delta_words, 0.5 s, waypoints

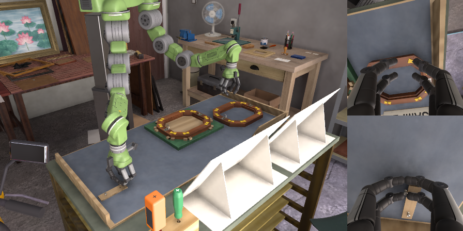R -213 734 861, 0 100 0, 78 0 -62, 0, tips 19 -7 131, 18 6 131, -18 10 130, -18 -10 130. L 315 648 1536, 0 100 0, 88 0 47, 32, tips 19 24 146, 18 -24 147, -18 -24 147, -18 24 147. Base. Camera 1633, -1 46 89, 100 2 0

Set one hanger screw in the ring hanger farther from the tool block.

R up 13 away 1t500501498i500495497m500495498r500505498 L right 0 tipaway 0 close 1i500500499m500500500r500501500 B500500500
